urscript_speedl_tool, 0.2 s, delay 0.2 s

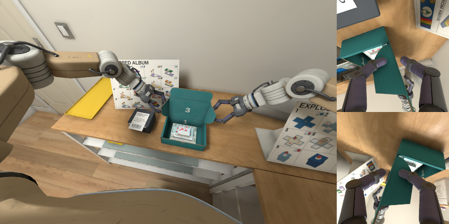R 224 434 346, -59 77 23, -6 24 -97, 26, tips 0 -23 144, 0 20 144. L -25 436 398, 63 78 -3, 35 -24 91, 27, tips 0 23 144, 0 -20 144. Base. Head 12 50. Camera 572, 0 77 64, 100 0 0

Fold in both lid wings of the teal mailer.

speedl(in_tool([-0.056, -0.004, 0.058, 0.10, -0.35, 0.04]), a=5) # right
rq_move(185) # right
set_thumb([0.000, -0.003, 0.004]) # right
set_index([0.000, 0.026, 0.006]) # right
speedl(in_tool([-0.059, 0.004, 0.055, -0.07, -0.34, -0.06]), a=5) # left
rq_move(186) # left
set_thumb([0.000, 0.008, 0.008]) # left
set_index([0.000, -0.026, 0.012]) # left
set_base([0.000, 0.000, 0.00])
set_head([0.00, 0.00])
